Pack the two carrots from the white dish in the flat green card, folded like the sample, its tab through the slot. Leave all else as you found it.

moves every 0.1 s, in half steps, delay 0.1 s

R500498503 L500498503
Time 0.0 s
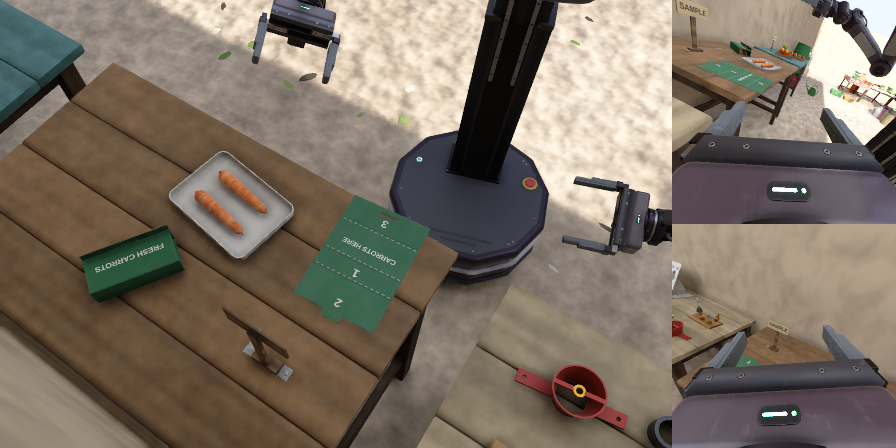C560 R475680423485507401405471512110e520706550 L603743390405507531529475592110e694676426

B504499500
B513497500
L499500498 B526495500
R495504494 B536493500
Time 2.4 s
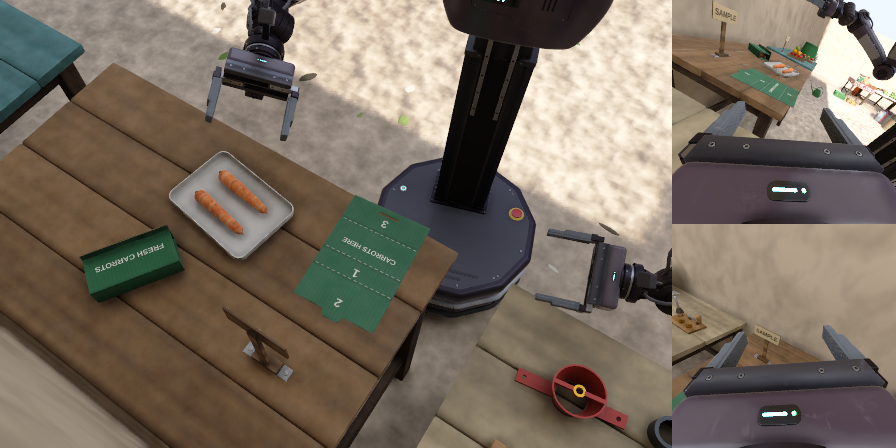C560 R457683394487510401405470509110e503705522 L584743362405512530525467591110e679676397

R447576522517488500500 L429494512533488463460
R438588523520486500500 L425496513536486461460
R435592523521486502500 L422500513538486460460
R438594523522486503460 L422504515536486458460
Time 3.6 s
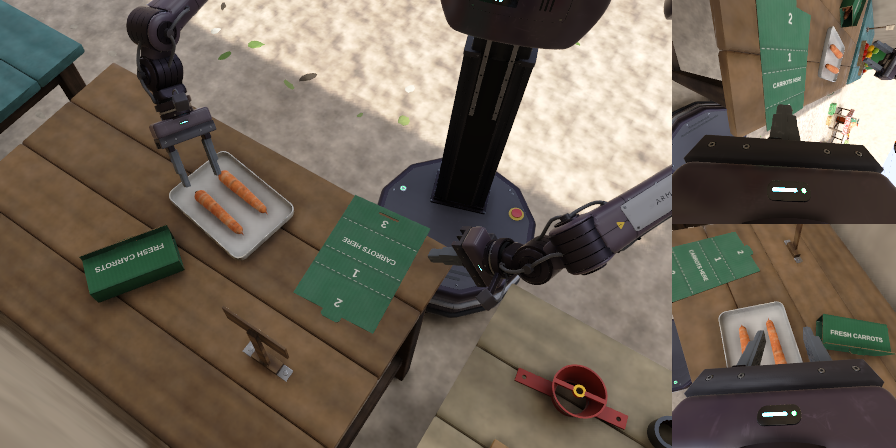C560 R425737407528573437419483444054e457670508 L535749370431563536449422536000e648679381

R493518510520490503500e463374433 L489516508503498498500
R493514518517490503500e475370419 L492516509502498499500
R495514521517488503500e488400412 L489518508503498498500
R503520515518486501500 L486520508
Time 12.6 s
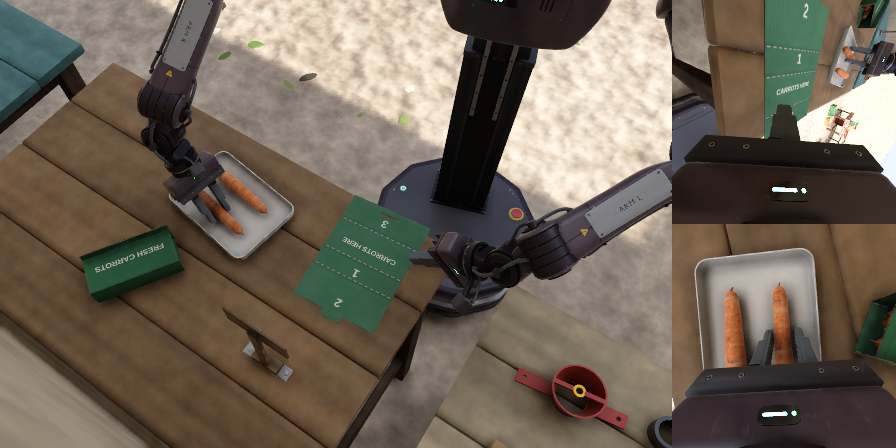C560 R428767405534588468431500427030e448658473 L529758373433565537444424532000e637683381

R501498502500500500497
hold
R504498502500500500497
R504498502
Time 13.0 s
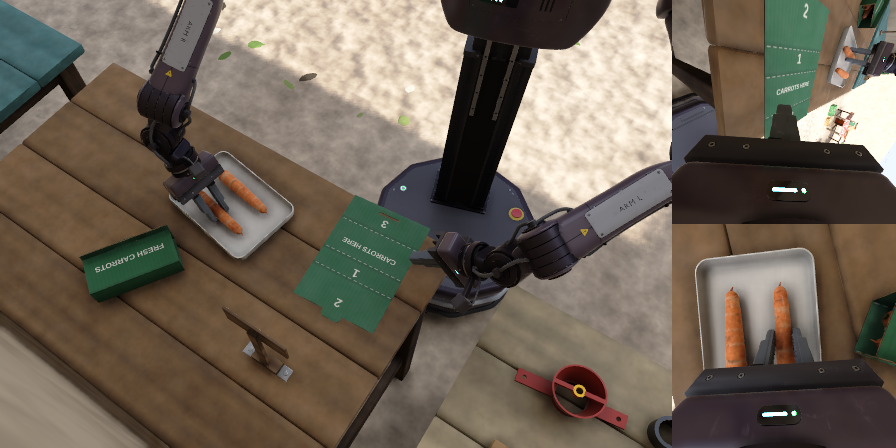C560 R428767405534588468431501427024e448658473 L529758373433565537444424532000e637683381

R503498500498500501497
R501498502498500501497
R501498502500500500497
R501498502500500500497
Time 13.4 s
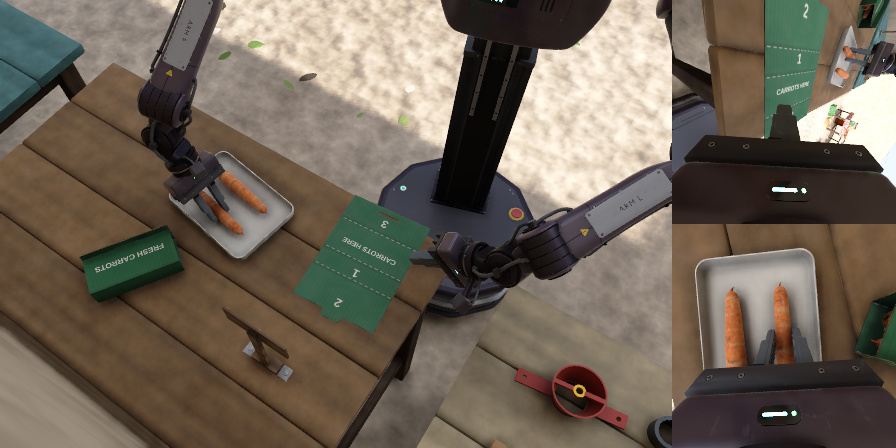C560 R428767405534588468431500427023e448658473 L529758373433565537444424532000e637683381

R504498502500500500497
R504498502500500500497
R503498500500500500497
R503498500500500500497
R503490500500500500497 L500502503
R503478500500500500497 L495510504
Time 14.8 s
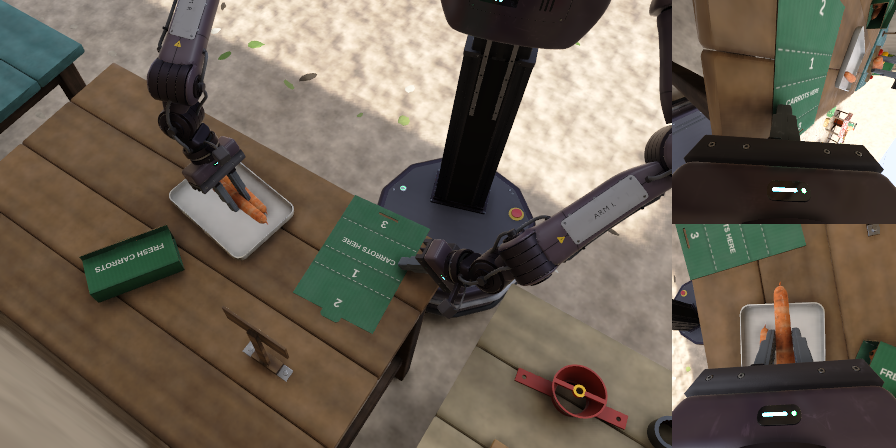C560 R446750400536588470436500423023e447651483 L524768375432563537445423531000e629687383

R600498474500488500500 L514512519499500496500
R601496472500490500500e498498467 L520512530
R603494474500490500500 L519512529
R604492473499488498497 L513510515
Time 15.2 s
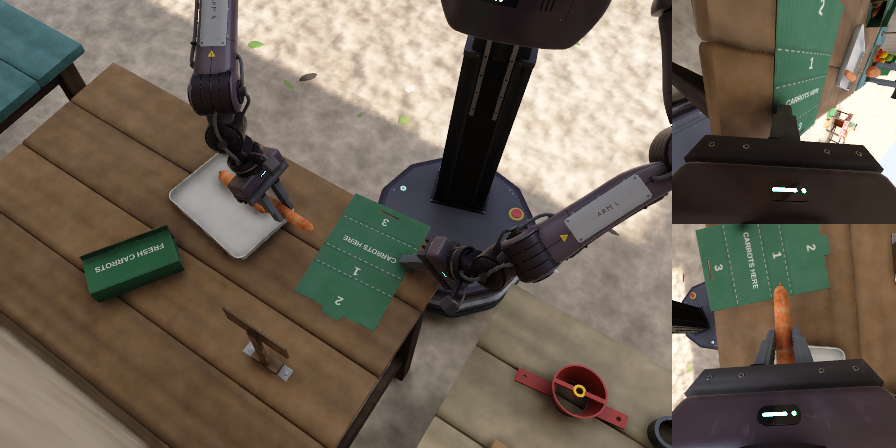C560 R468750394538589474443500418023e447651479 L525768377432564537445423532000e632688383

R603496474499490498497
R599500472500490500500 L506508505500502497500
R595510474500492500497
R587522476500496500497
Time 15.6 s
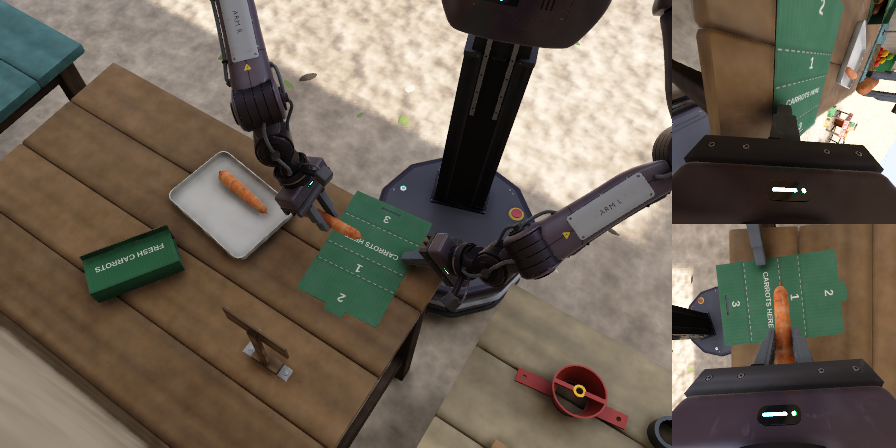C560 R491750388541588477450500413023e448653469 L526768378432564537445423532000e633688384

R567524483
R544518490500500500497
R524508495500500500497
R509502498
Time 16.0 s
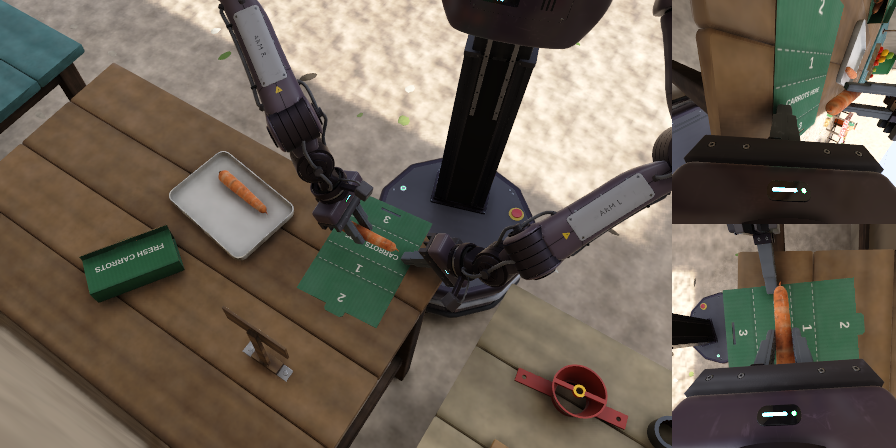C560 R506754383541588478452501412023e450657460 L526768378432563537445423532000e633688384

R503500500500500500497
R501498502
hold
R501504502
R500516503498500501497e503504490
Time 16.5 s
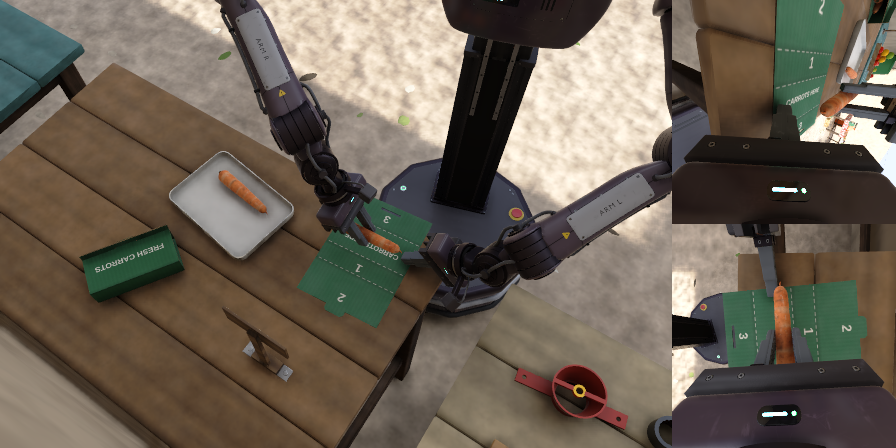C560 R507755383541588478452501412023e451657459 L526768378432564537445423532000e633688384

R500532503e505510486
R499548498497500500500e509520481
R500550500
R501536502
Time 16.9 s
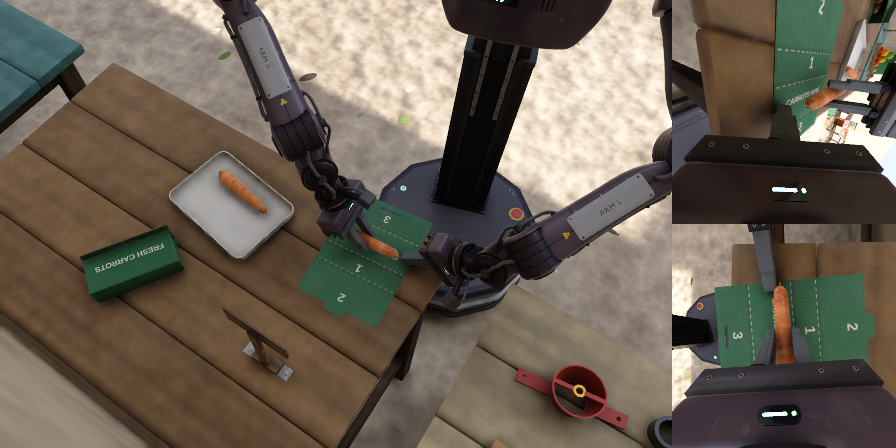C560 R506762383541588477452500412023e451659457 L526768378432564537445423532000e633688384

R501518502500500500515
R501506502
hold
hold
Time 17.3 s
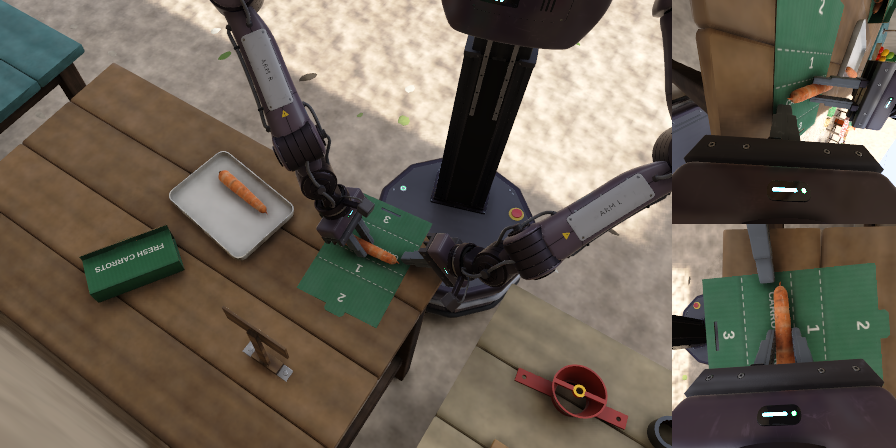C560 R506768383542588477452500412023e452662455 L526768378432564537445423532000e633688384

hold
hold
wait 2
R501484502
R501466502
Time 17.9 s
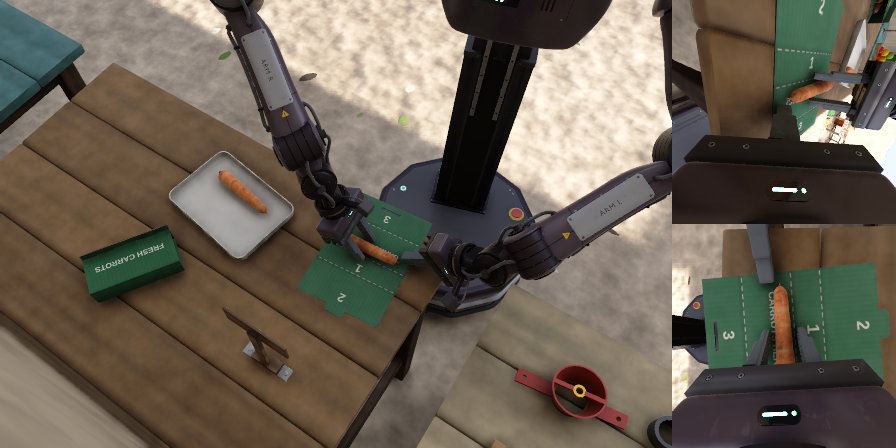C560 R506768383542588477452500412038e452662455 L526768378432564537445423532000e633688384

R501442502
R498424504500500500503
R471428519500504500500
R442446535501508502504
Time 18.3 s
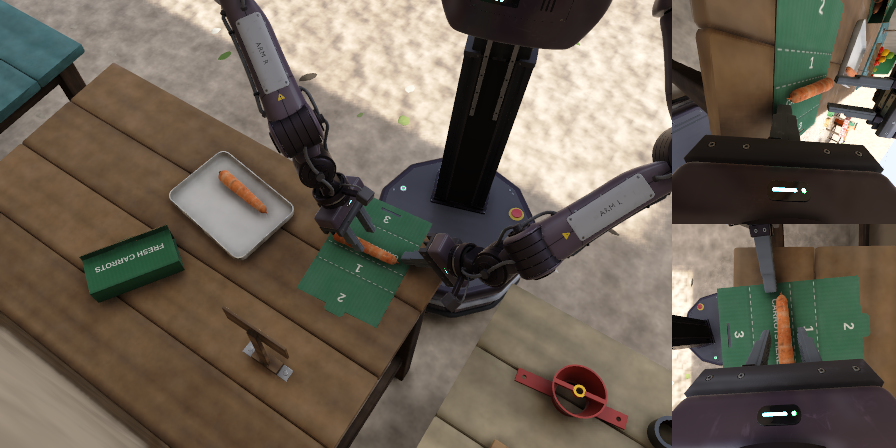C560 R505756383541588477452500412038e450657460 L526768378432563537445423532000e633688384

R421470548500510500500
R412490552500510500500
R409498555500510500500
R410498554500510500505
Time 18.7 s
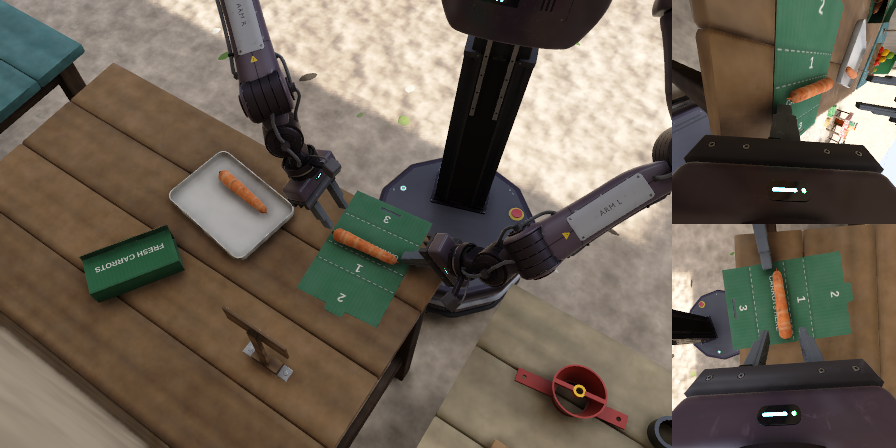C560 R489748393539588474445499416042e447652477 L526768378432564537445423532000e633688384

R410498554500512500500
R409498552500512500500
R408498553501512502500
R409498555501510502504
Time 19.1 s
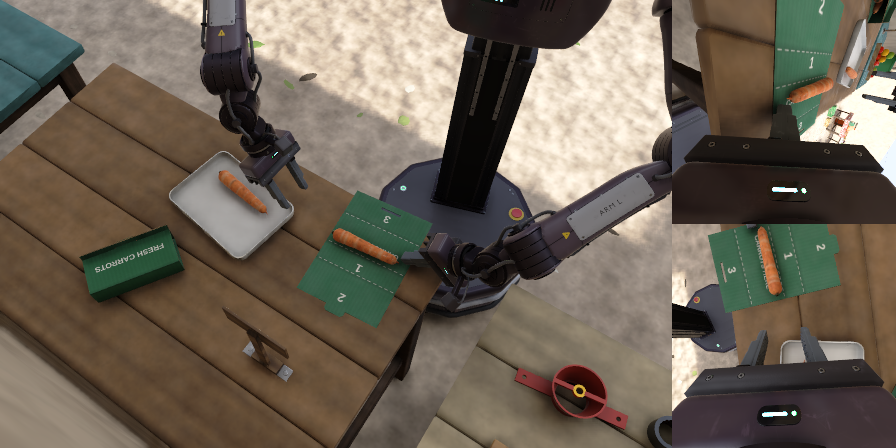C560 R468748404537588470438499421047e448650491 L526768378432564537445423532000e633688384

R410498554500510500500
R412496552500512500500
R415498550500512500500
R424498546500510500503
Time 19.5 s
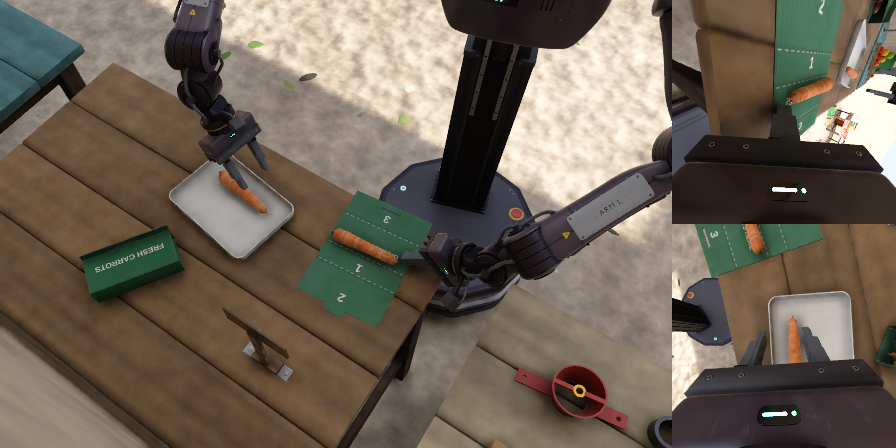C560 R447748416534588467432500427051e450648500 L526768378432564537445423532000e633688384

R447498532501506502500
R470498520501504502500
R487498509
hold
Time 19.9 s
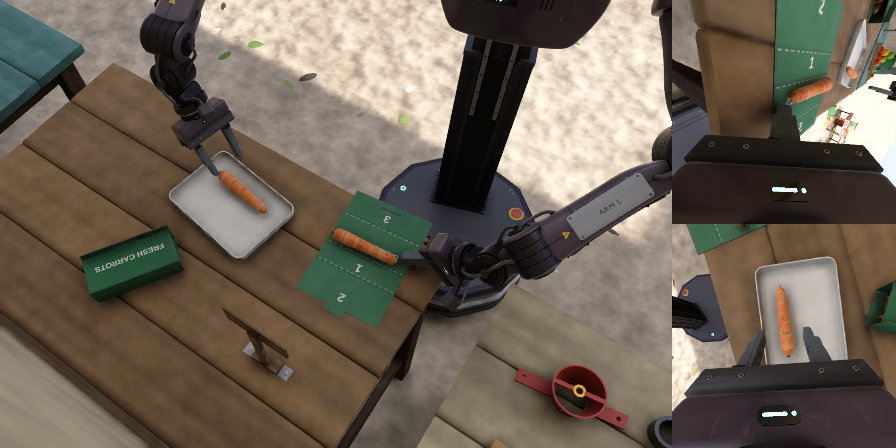C560 R434748424533588466428500431054e451648502 L526768378432564537445423532000e633688383

hold
hold
hold
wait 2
R504500499
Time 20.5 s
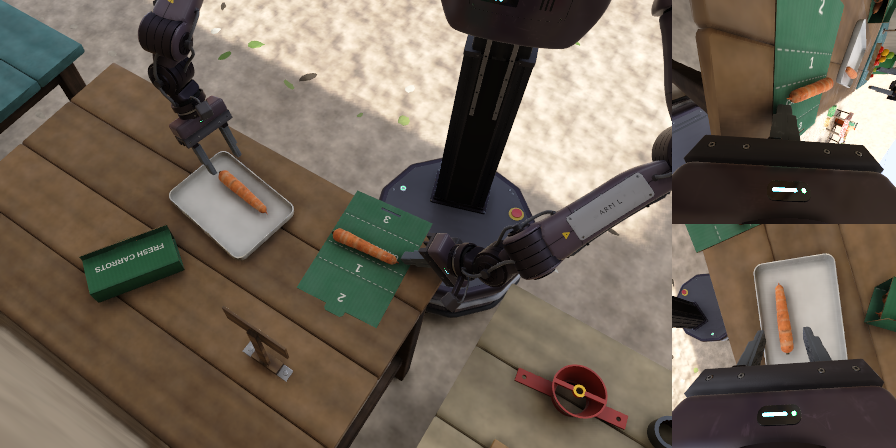C560 R433748424532588466428500431054e451648502 L526768378432564537445423532000e633688384

hold
R503498500
hold
R501500502500500500497
R504508499500498500500
R508520494500496500500
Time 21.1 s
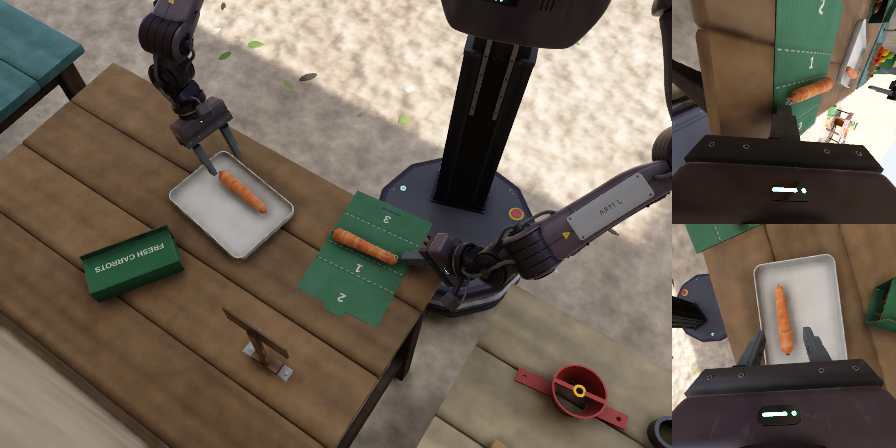C560 R434748424532588466428500431054e450648502 L526768378432564537445423532000e633688384

R515540487500494500500
R520558480500492500497
R523564481500494500500
R523558481500498500497
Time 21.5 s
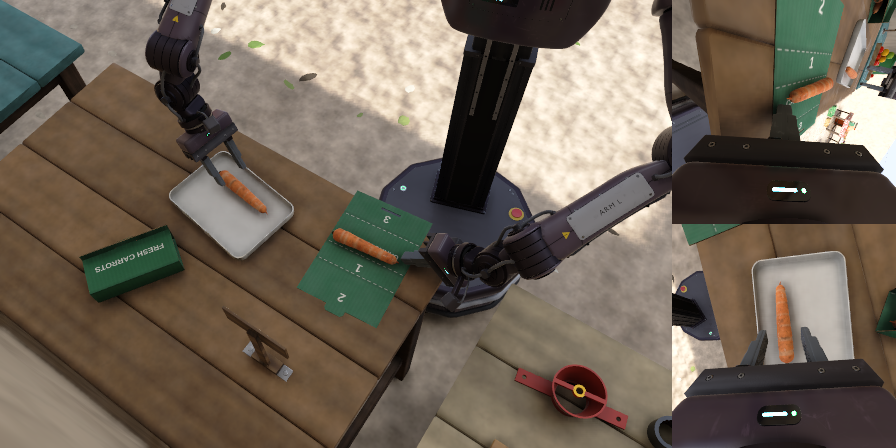C560 R436757421534588467431500428048e449650495 L526768378432564537445423532000e633688384

R518540487
R511524492500500503497
R506510498
R504500499500500500500
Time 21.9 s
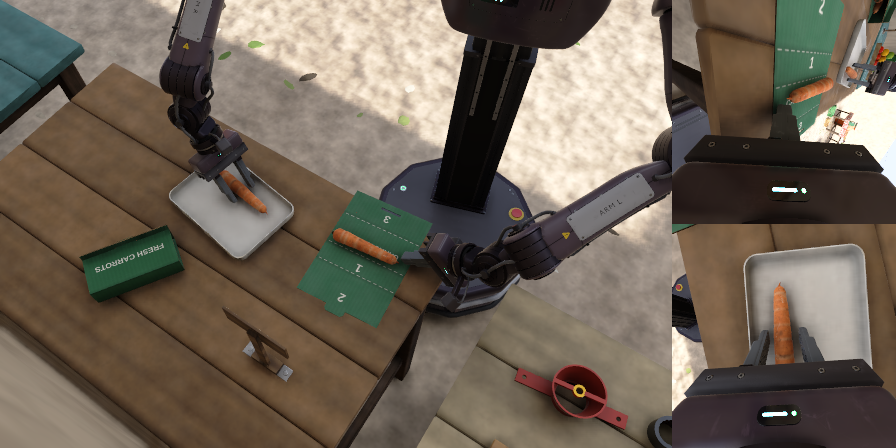C560 R440767418534588468432500427042e448653489 L526768378432564537445423532000e633688384

hold
R503498500500500500497
R501498502500500500497
R501498502500500500497
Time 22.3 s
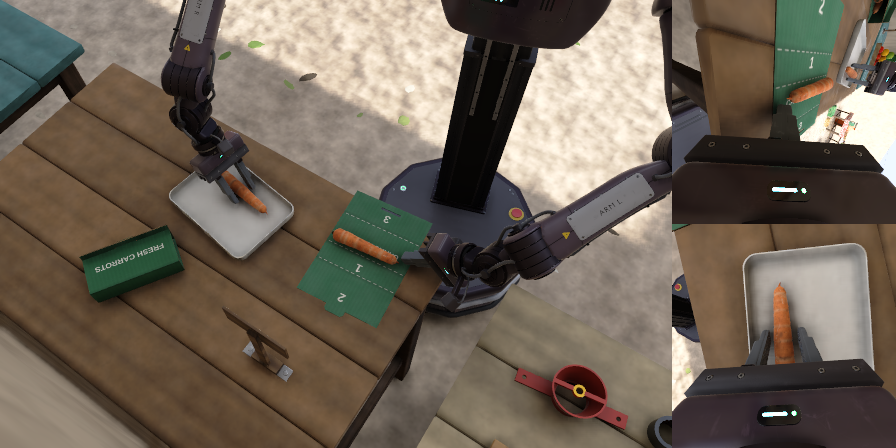C560 R440767417535588468432500427039e448654488 L526768378432564537445423532000e633688384

hold
R503498500500500500497
hold
R503498500500500500497
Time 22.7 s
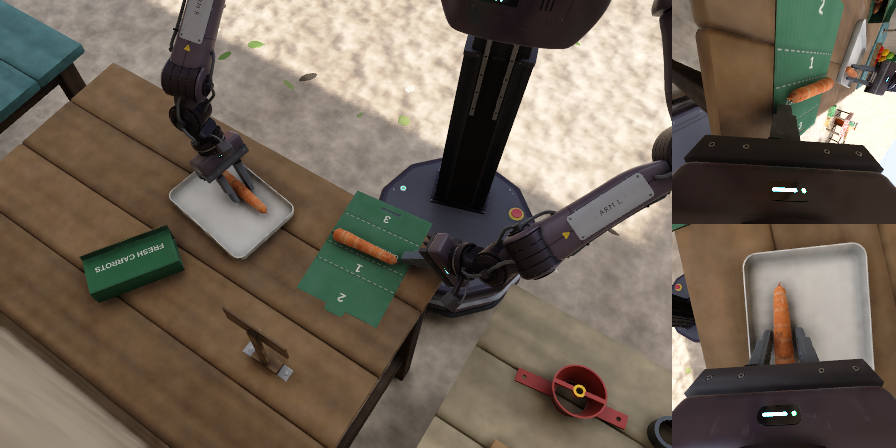C560 R440767417535588468432500427033e448654488 L526768378432564537445423532000e633688384

hold
R501498502498500501497
hold
R503498500500500500497
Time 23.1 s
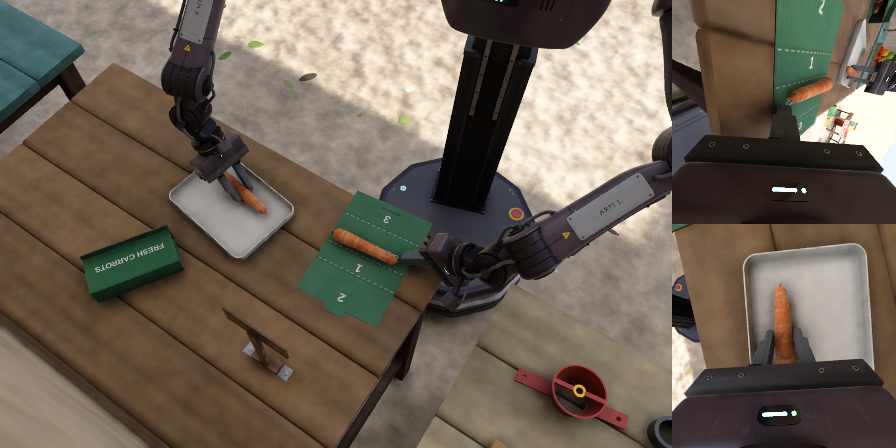C560 R440767417535588468432500427027e448654489 L526768378432564537445423532000e633688384

R503498500
R503498500500500500497
hold
R501498502500500500497
R501498502500500500497
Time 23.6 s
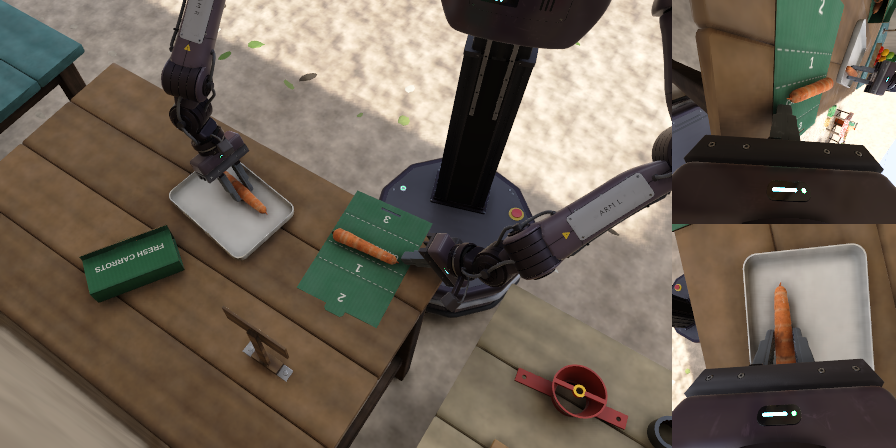C560 R440767417535588468432500427025e448654489 L526768378432564537445423532000e633688384

R503498500500500500497
R503498500500500500497
R503498500500500500497
R503496500500500500497
R503486500500500500497
R501472502500500500497
R503450500500500500497
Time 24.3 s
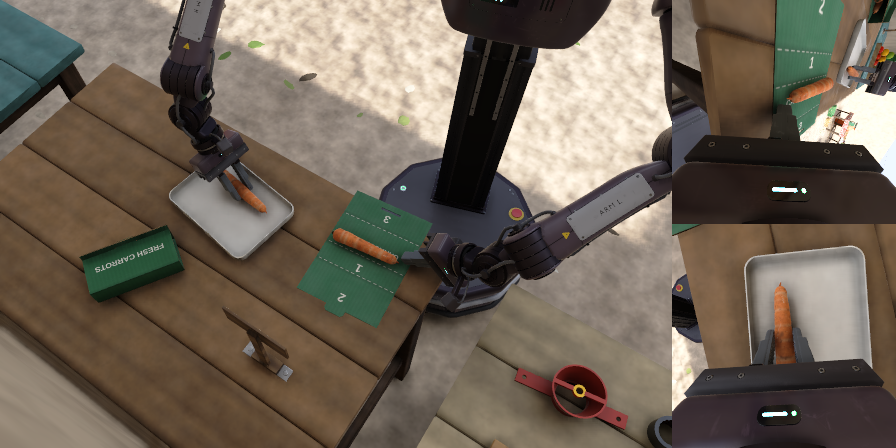C560 R440765417535588468432500427025e448653489 L526768378432564537445423532000e633688384

R510430497498500501497
R536434488500496500497
R566452479500492500500
R585472470500490500500
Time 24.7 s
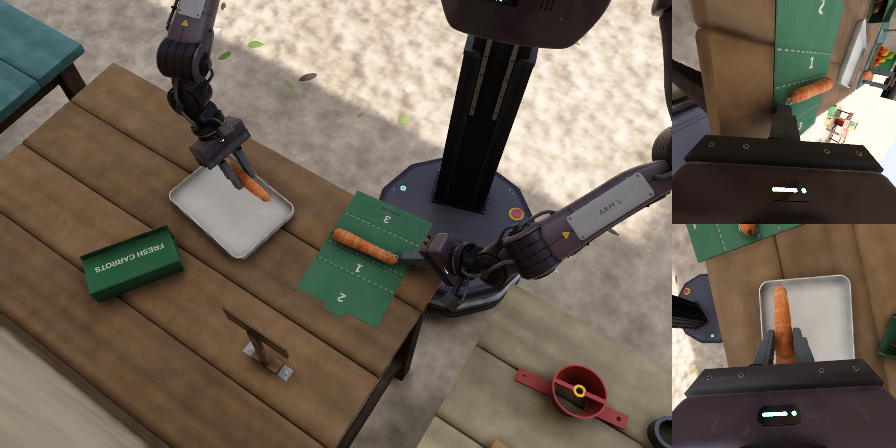C560 R445752415535588468433500426025e449650495 L526768378432564537445423532000e633688384

R592488467500488500500
R595496467500488500500
R595496467500490500500
R595494467500490500500
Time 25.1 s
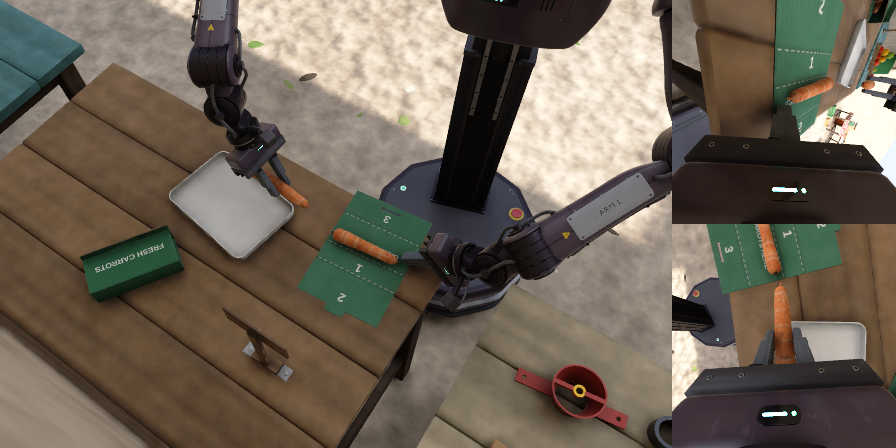C560 R466750408538588472440500420025e449650494 L526768378432563537445423532000e633688384

R595494467500488500497
R595494467500488500497e494508452
R595494467499490498497e496508444
R595498467499490498500
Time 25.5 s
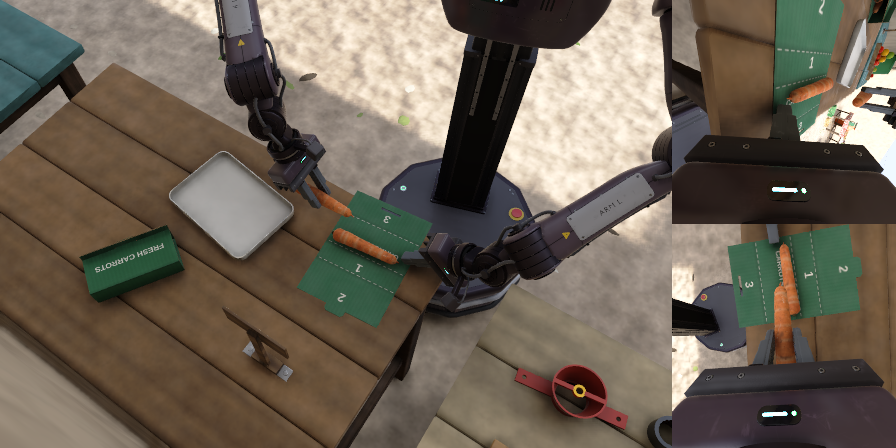C560 R486749401540588475447500415025e447652485 L526768378432564537445423532000e633688384

R593506471500490500500
R581516472
R569524476
R548522484
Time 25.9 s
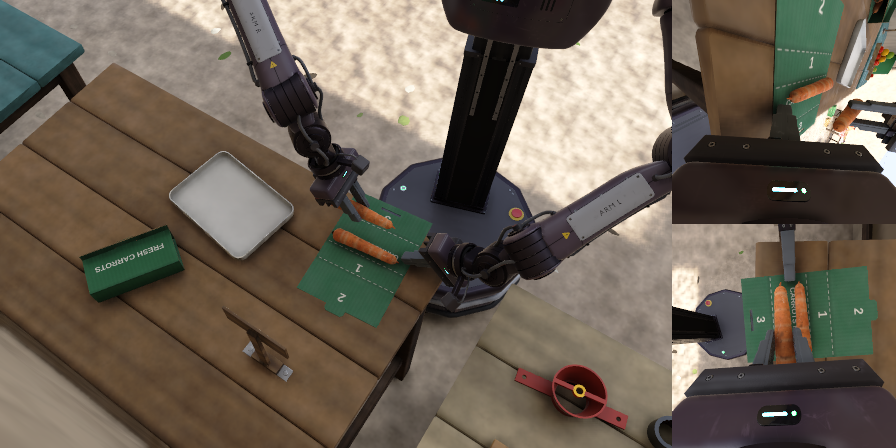C560 R506752394541588477452500413025e448656472 L526768378432563537445423532000e633688384

R530514490500500500497
R513506498500500500497
R504500499500500500497
hold
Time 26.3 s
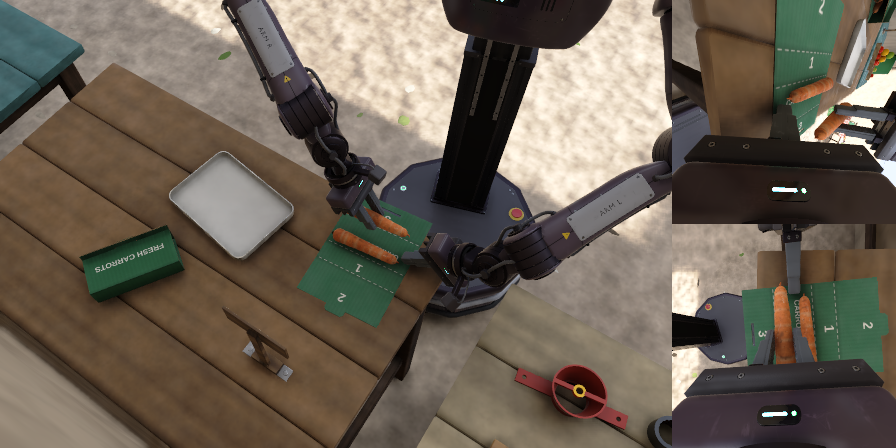C560 R511755392541588477452500413025e449659466 L526768378432564537445423532000e633688384

hold
R501498502
hold
R500498503
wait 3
R503512500
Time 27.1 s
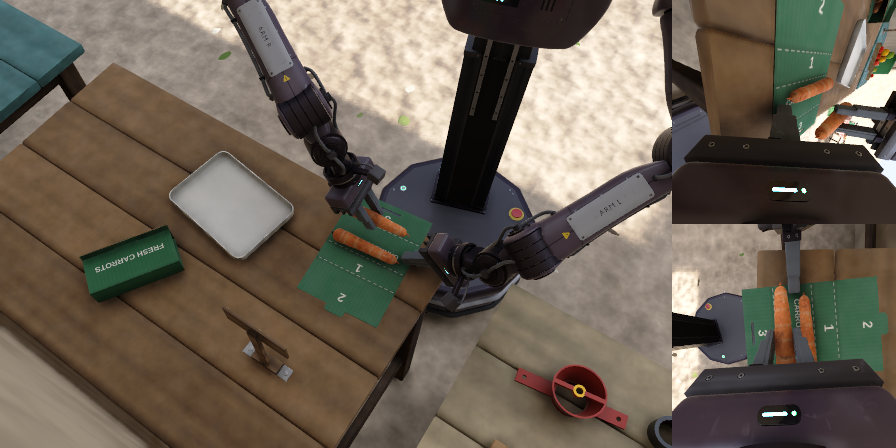C560 R511755392541588477452500413025e449659466 L526768378432564537445423532000e633688384

R503526500498498501500
R503542500
R504552499
R503544500
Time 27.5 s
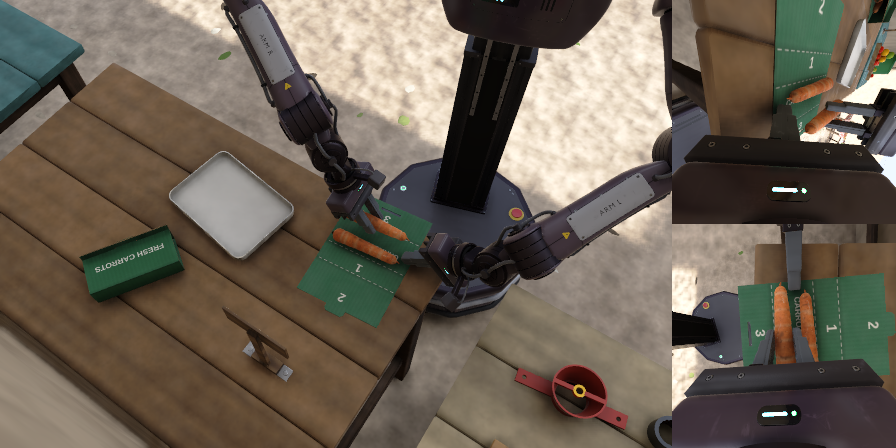C560 R511761392541588477452500412025e450661464 L526768378432564537445423532000e633688384

R503528500500500500510
R501514502500500500508
hold
hold
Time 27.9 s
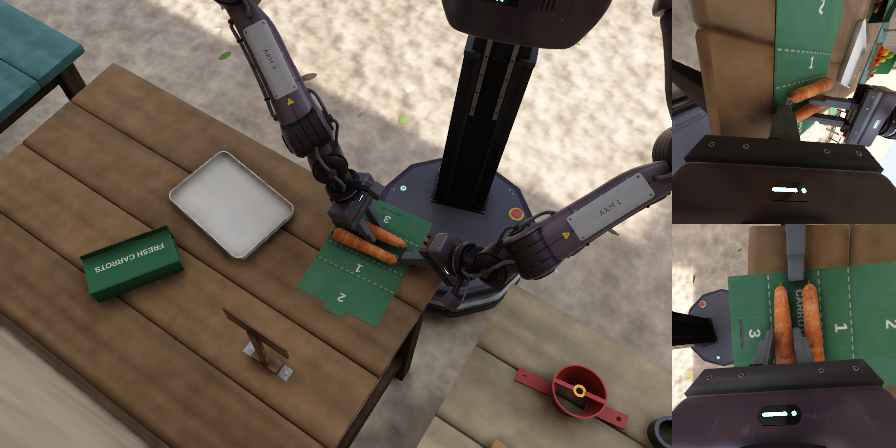C560 R511768392542588478453500412025e451664462 L526768378432564537445423532000e633688384

hold
hold
hold
hold
R503486500e498488494
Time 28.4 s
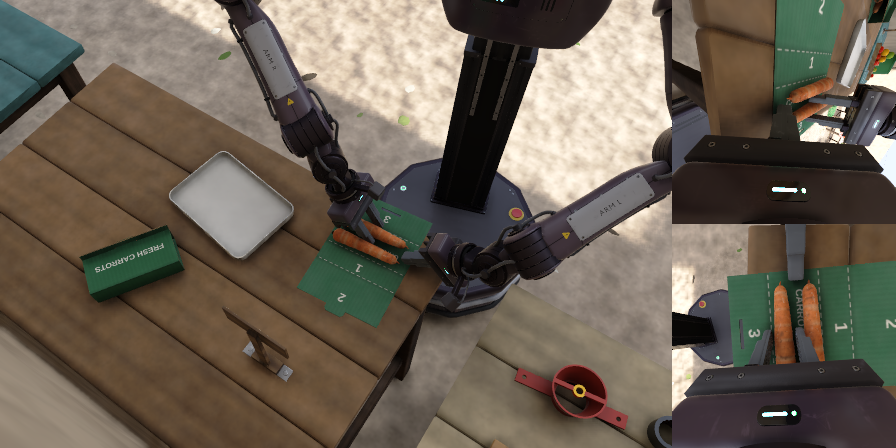C560 R511768392541588477452500412033e451665462 L526768378432564537445423532000e633688384

R503470500e496484501
R500448497e493478510
R497432492501504502503
R489430476507518502500
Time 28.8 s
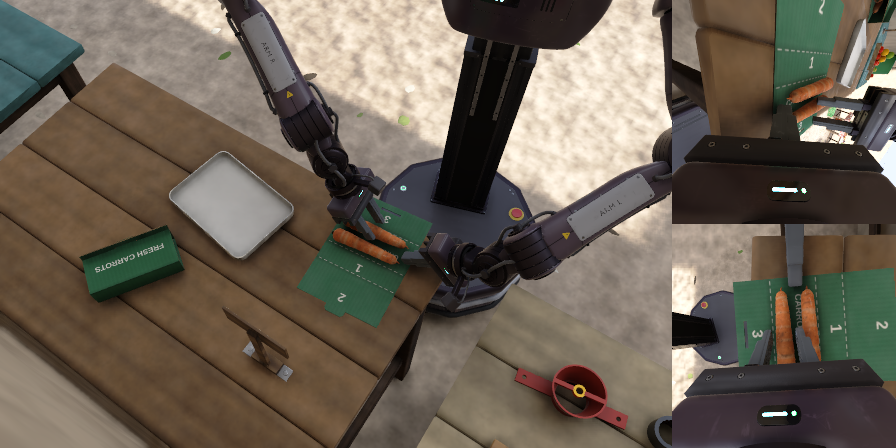C560 R511762392541588477452500412033e450661463 L526768378432563537445423532000e633688384

R483444463512534503505
R480468455516546505500
R478492454519554506503
R480502455519556506500
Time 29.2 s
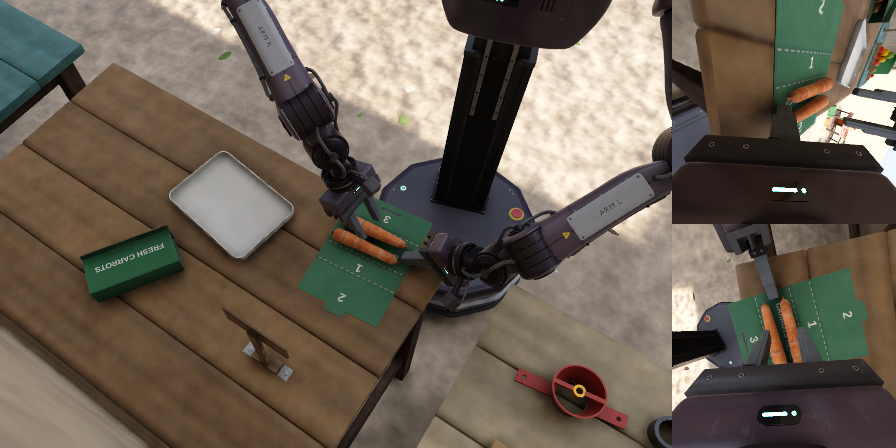C560 R507750384533591476433505426038e450658461 L526768378432564537445423532000e633688384

R479504458519556506503
R478502457519556506500
R478502457518556507503
R479502458518556507500
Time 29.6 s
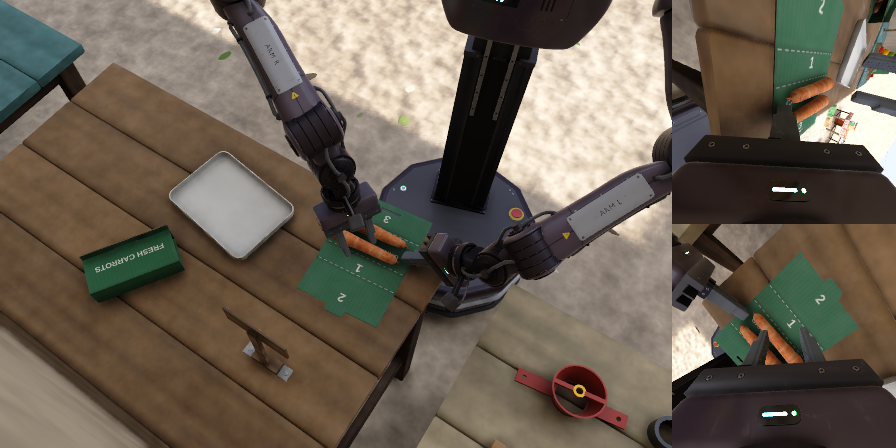C560 R502751374519596478408510462044e454659450 L526768378432564537445423532000e633688384

R480504460519558506503
R480502460519558506500
R480502460519556506503e548500430
R479506458519556506500
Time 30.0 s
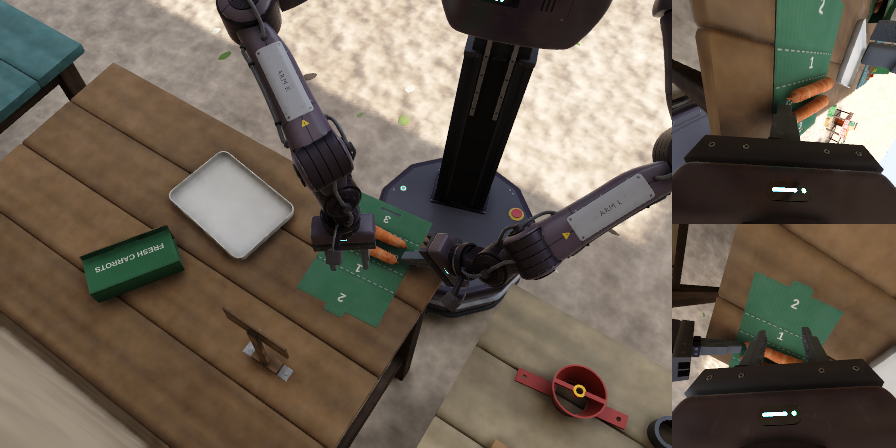C560 R497751365507599487401508507050e461661437 L526768378432564537445423532000e633688384

R478510457518552507500
R478526454514538505500
R477540455507522502500
R481536467502510503500
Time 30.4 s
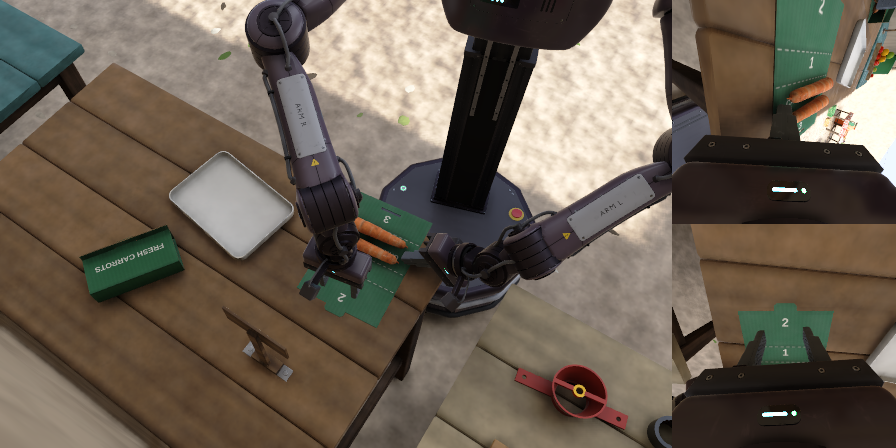C560 R492755354501600499410501544053e474662423 L526768378432563537445423532000e633688384

R487522482
R495510494
hold
hold
